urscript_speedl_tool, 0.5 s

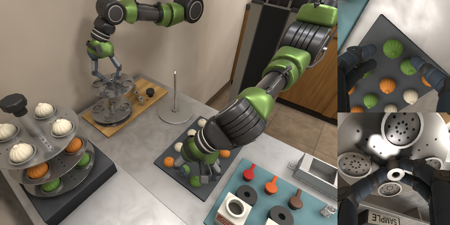R -230 419 614, 14 96 -24, 97 -9 22, 13, tips 0 -15 144, 12 15 146, -12 15 146. L 63 514 275, 0 100 0, -100 0 8, 47, tips 0 32 145, 12 -32 146, -12 -32 146. Base. Camera 575, -2 70 72, 100 3 0

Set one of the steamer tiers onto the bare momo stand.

speedl(in_tool([0.001, 0.004, -0.006, 0.00, 0.00, 0.00]), a=5) # right
rq_move(255) # right
set_thumb([0.000, 0.002, 0.000]) # right
set_index([0.000, -0.002, 0.000]) # right
set_middle([0.000, -0.002, 0.000]) # right
speedl(in_tool([0.001, 0.001, 0.001, 0.00, 0.00, 0.00]), a=5) # left
rq_move(160) # left
set_thumb([0.000, 0.000, 0.000]) # left
set_index([0.000, 0.000, 0.000]) # left
set_middle([0.000, 0.000, 0.000]) # left
set_base([0.000, 0.000, 0.000])
